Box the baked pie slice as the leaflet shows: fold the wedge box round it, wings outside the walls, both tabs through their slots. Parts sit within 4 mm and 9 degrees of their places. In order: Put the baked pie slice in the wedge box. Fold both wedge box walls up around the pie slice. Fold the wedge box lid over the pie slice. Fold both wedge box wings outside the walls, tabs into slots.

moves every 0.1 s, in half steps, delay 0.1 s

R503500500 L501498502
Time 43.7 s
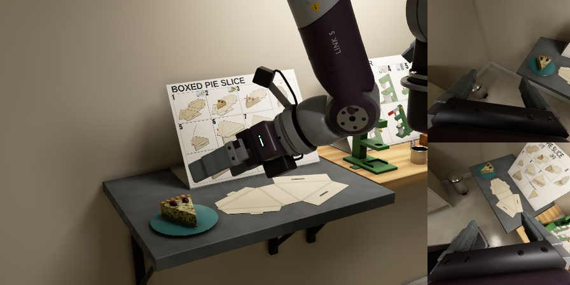C518 R605550507433573514496478598094e654443479 L493570418422550538555526579094e522475388

B503503500
B510510500
B521521500
R491500505 B531530500
B538538500
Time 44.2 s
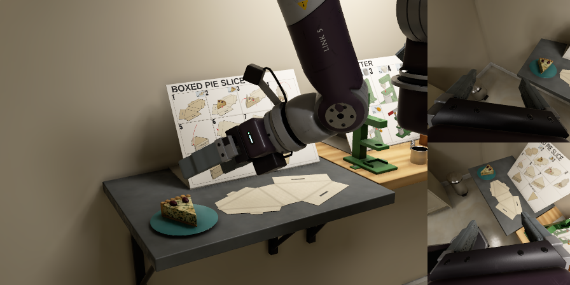C518 R597550510432572514496478597094e644443483 L485569421422549538555526580094e512475392

B543543500
B545544500
B544543500
B539539500
B532532500
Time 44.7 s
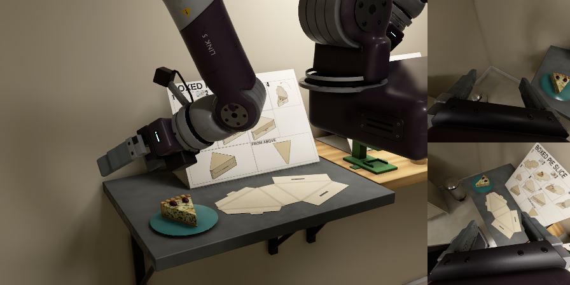C518 R567550519433573513496478598094e620443490 L456570430422550538555526580094e488475399

B524524500
B513513500
hold
hold
hold
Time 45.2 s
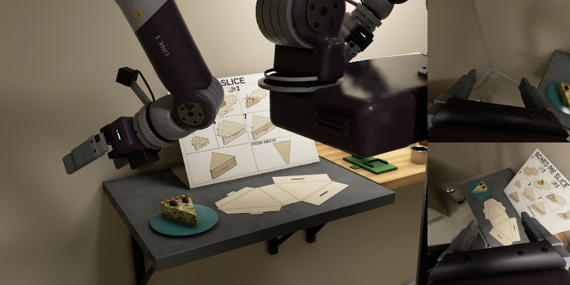C518 R556550523433573513496478598094e606443495 L445570434422550538555526580094e474475403

hold
hold
R487524516499504498460 L492490499489502499460
R483550527496506498460 L492478496477506498460
R482574538493510498460 L495484494468508496460
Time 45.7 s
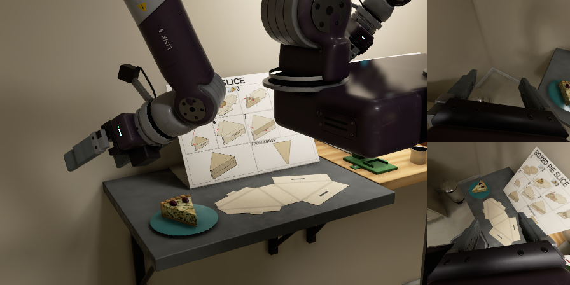C518 R555553524433573514498479598068e605444496 L444568433423552536556529578077e474473404

R480586545493512498460 L499498493464508494460
R476592546493512498460 L501510492462508492460
R473596546493514498485 L499514490462508492476
R473596546493514498500 L501516492462510492500
R475596545494514500500 L504518492463510490500
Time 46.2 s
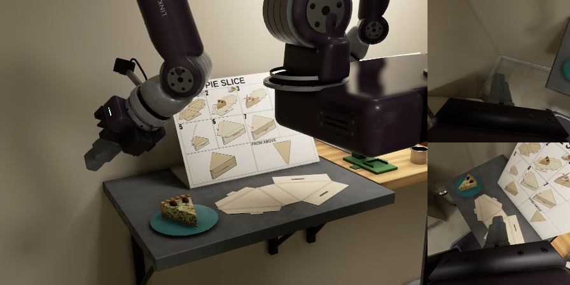C518 R548576535436576515507486599000e593462516 L444569431428566523564548560000e477464414

R476596543496514498500 L508518491463512490500
R479598544496516498500 L510516494464512488500
R481596539495516497500 L515518496466512487500
R480598538493514498500 L517518499466514484500
R481594534494514499500 L520518502467514483500
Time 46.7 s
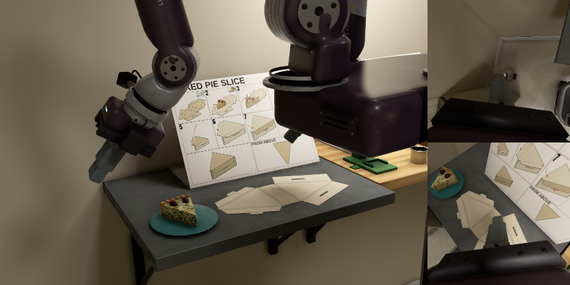C518 R541602546440578518518492598000e583486528 L446575430438578507575557535000e477461424

R488590529496514498500 L522518505469516482500
R495572519499510498500 L526518509471518480500
R499552511499508498500e494536505 L530518511472518479500e507498546
R503526503e492526506 L535520517475520476500
L538520523477522475500
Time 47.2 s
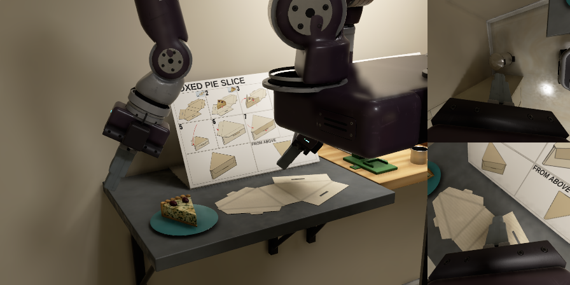C518 R538622552443579520527495596000e578507533 L452581433454589493589546505000e477460437

L541520531481522474500
R502500499 L545522538484524472500
L548520545488526471500
L551520551493526472500
L556522558498528473500
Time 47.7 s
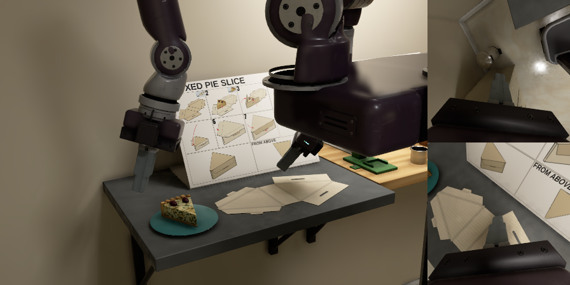C518 R538622552443579521527495596000e577507533 L464587444475596488595522480000e477462451

L558522563501528473500
L558520569504528473500
L556518573508528475500
L549516568510524478500
L540512558511520483500
